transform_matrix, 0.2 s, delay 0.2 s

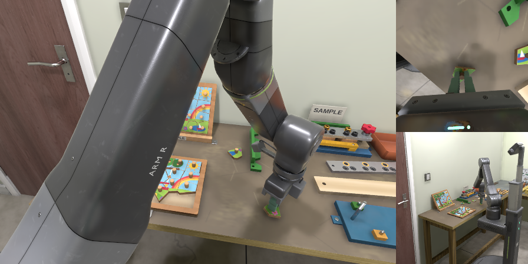R 411 -339 832, 0 1 -100, 82 -57 0, 10. Base. Camera 27 -186 1331, 79 12 -60, 16 -99 2
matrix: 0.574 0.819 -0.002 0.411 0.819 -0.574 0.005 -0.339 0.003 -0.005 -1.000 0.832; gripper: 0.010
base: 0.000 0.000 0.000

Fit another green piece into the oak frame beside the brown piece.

matrix: 0.715 0.699 0.003 0.409 0.699 -0.715 -0.002 -0.314 0.001 0.004 -1.000 0.869; gripper: 0.000
